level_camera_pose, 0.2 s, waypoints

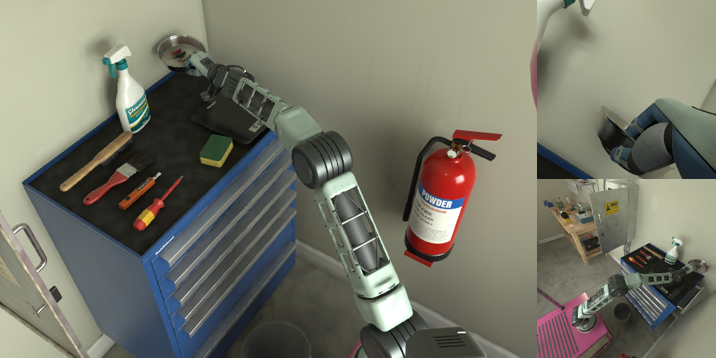R -280 968 1391, -57 62 54, -42 -79 45, 0, tips 15 32 104, 17 44 105, 4 40 103, -10 40 101, -23 47 91. Camera 2036, -2 73 69, 100 3 0
R430742598443562554458421545000t500500500i500500500m500500500r500500500l500500500

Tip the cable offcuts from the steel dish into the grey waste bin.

R431742596443562554458421545000t500530484i499479489m500497498r501499499
